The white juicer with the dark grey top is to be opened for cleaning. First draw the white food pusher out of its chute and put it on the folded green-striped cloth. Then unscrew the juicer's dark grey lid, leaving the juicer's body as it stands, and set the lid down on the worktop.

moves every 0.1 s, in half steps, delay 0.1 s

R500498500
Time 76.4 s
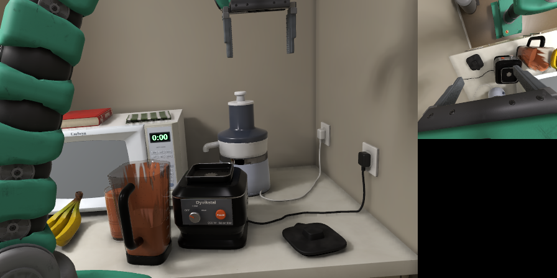C513 R526496419500600500400500496110e478437385

R503498516504502501500
R507500544513504500500
R512502574518506499500
R513502596525508499500
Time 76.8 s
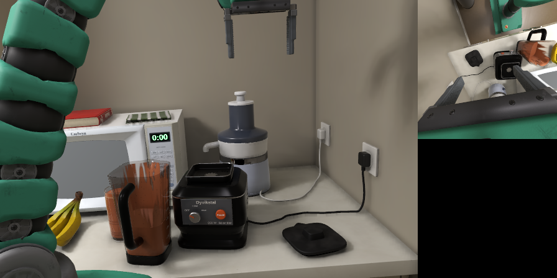C513 R528496428500600508400500499110e481439388

R516506608529510499500
R516508608529510499500
R512508607529510498500
R509510610530510497495
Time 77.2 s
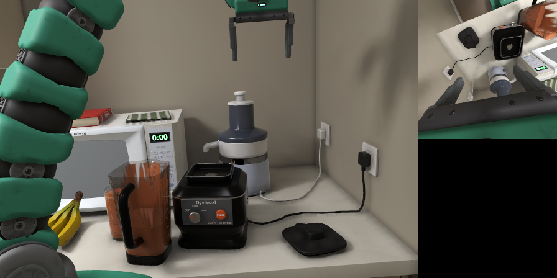C513 R531497452502596527400500507110e486443395

R504514610532510496500
R499518607530510495490
R494520604530510495500
R490522605530510495495
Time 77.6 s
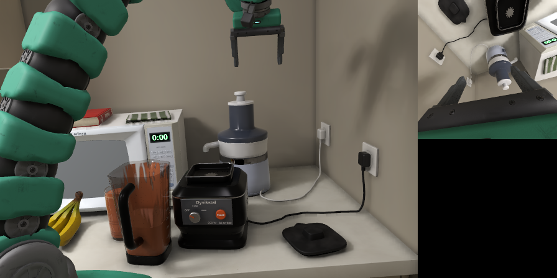C513 R531501476506588547401500514100e486448401

R485526603529510493500
R483528601529510493494
R482526600529510493500
R482528598529510491495
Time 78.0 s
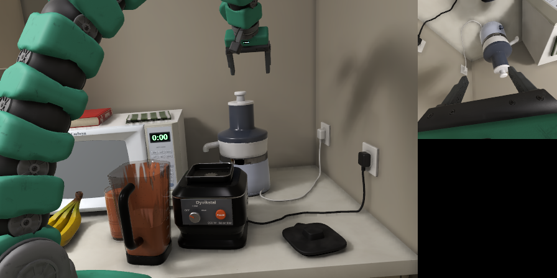C513 R528507499513577563402499521089e483453409

R480526600529510491500
R482528598529510491495
R484528597529510491500
R481526596529510491497
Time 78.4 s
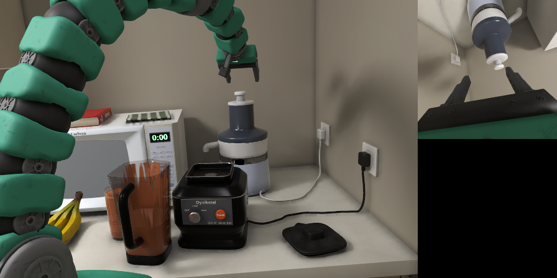C513 R524514521522561576404500528079e479461420

R483524582524510490500
R488518564519508492500
R493510538513504494500
R496504514
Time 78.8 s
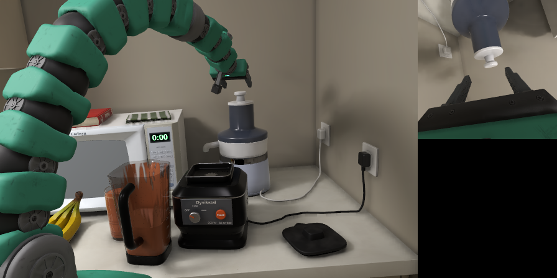C513 R521518535528550582406500533076e477467429

hold
hold
R503500503
R505510524
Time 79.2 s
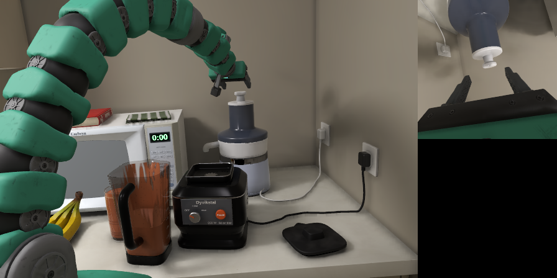C513 R521518536529549582406500533076e477469430

R512520545
R514528559
R514528560
R515524548
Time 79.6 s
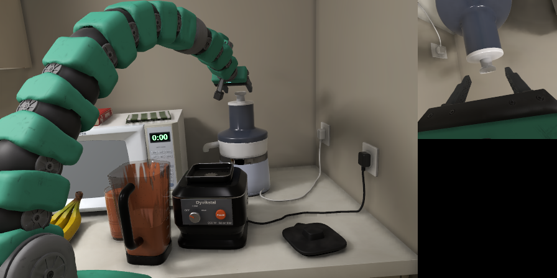C513 R524524548529550582406500533076e478477442

R511520536
R509514529
R508512527
R505506515
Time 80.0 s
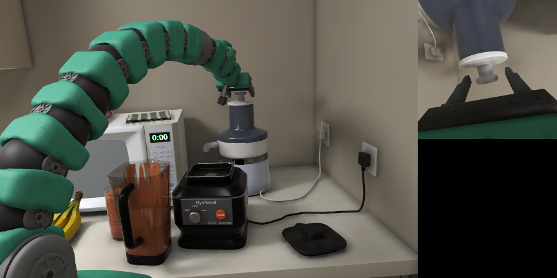C513 R526528556529549582406500533076e480485448

hold
hold
R499496498502498499460
R500498500500498500460
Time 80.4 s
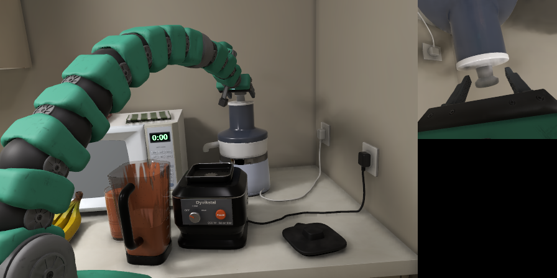C513 R526529556528548583405500532076e481485449

R499498498500500500460
R499496498500500500460
R499498498500500500490
R502498499500500500490
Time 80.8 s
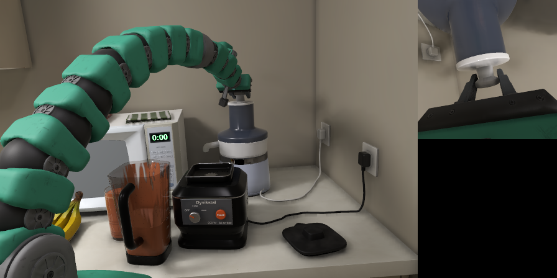C513 R526529556528549583405500532043e481486449

R499498498500500500490
hold
hold
hold
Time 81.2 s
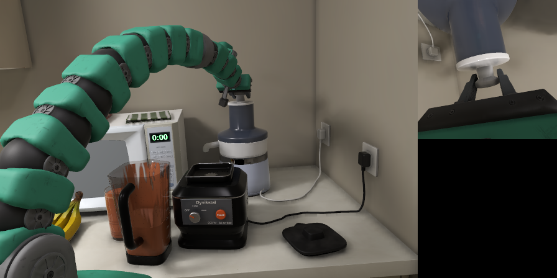C513 R526529556528549583405500532043e481486449

hold
R502480499
R502460499
R499442498
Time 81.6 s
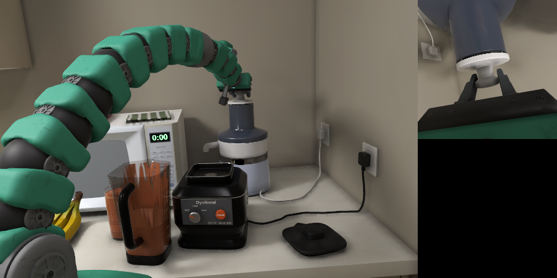C513 R526525556528549582405500532043e481484449

R499432498
R501420498
R501418498502500499500
R500412500
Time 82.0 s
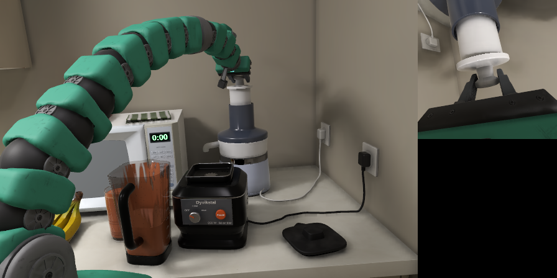C513 R526509556528549582405500532043e480480448

R500418500
R500428500e513504509
R500444500
R502468499
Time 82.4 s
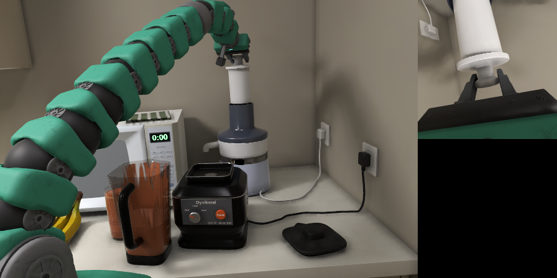C513 R526495556528549582405500533043e482480450

hold
R502498499
hold
R496496499
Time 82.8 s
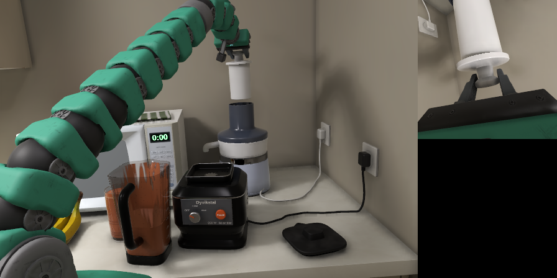C513 R526493556528548583405500532043e483481450

R475490499500502500500
R448482501500504500500
R423468502500506500500
R411468502498506501500
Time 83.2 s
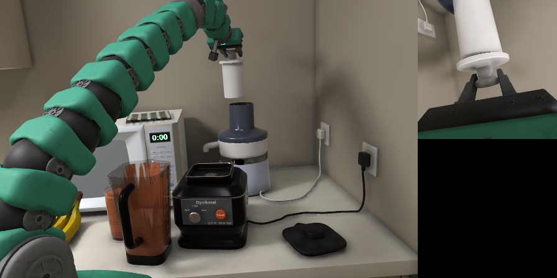C513 R516490557530548582406500535043e474474449

R404468506500506500500
R401468503500508500500
R404474500498508501500
R401476499500506500500
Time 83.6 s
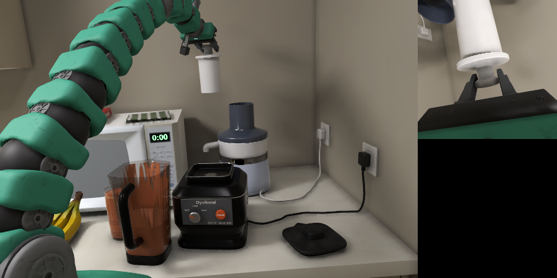C513 R494485558535549580408500540043e457467448

R401482492500506500500
R401492484500508500500
R400504482498508501500
R401504478498508501500
